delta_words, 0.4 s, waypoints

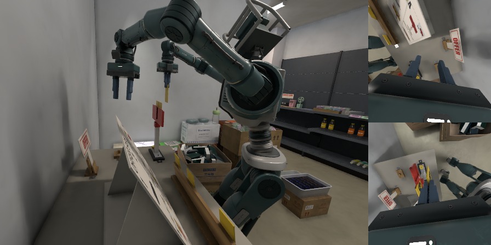R -97 -2 975, 1 100 -1, 93 -1 37, 2. L -234 51 654, -2 99 -11, -98 0 21, 44. Base. Camera 377, 1 20 98, 100 -7 0

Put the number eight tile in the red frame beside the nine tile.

R left 56 up 3 near 14 tipleft 1 close 2 L right 0 B500500500
